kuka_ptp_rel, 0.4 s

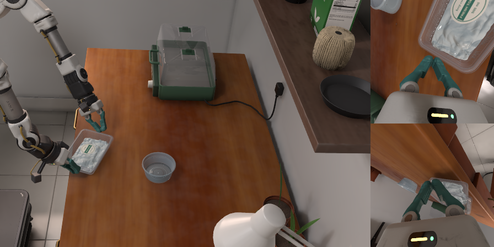R joints 1 32 -5 131 -24 -24 -42, 483 -196 44, 64 7 -77, -70 48 -53, 0. L joints 11 50 29 102 75 5 6, 553 -4 45, 45 -47 -76, -84 8 -54, 0. Torso joints 571. Camera 642 -1236 1141, 12 75 -65, 99 -8 9

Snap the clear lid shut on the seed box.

R: PTP_REL {A1 0.84, A2 1.16, A3 -0.16, A4 -0.14, A5 -0.74, A6 -1.14, A7 -0.10}
L: PTP_REL {A1 1.30, A2 1.29, A3 0.66, A4 -0.47, A5 -0.19, A6 -0.19, A7 -1.33}
